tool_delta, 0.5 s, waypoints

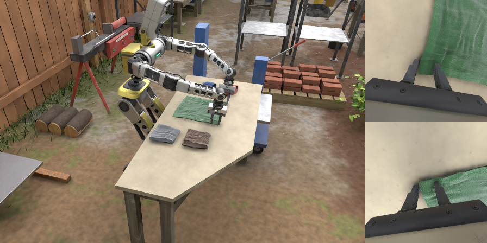R 216 1026 1523, -4 99 12, -95 -7 31, 36. L 295 1024 1761, -21 89 -41, -94 -7 33, 36. Base. Camera 1803, 1 56 83, 100 -1 0

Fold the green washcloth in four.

R500501504500500500494 L498502504500500500494
